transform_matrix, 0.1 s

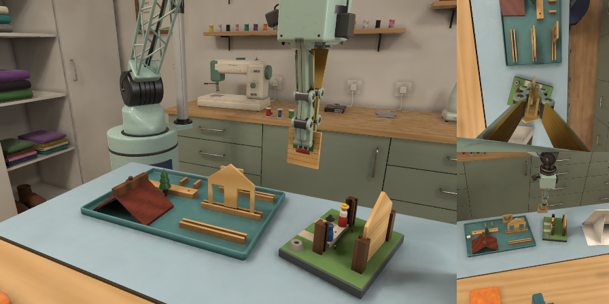R 906 -48 220, -2 1 -100, -29 96 1, 4. Base. Camera 1274 -512 382, -75 57 -32, 61 79 0
matrix: -0.958 -0.288 -0.016 0.906 -0.288 0.958 0.006 -0.048 0.013 0.010 -1.000 0.220; gripper: 0.004
base: 0.000 0.000 0.000

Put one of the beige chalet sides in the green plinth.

matrix: -0.973 -0.229 0.004 0.958 -0.229 0.973 0.005 -0.062 -0.005 0.004 -1.000 0.231; gripper: 0.000
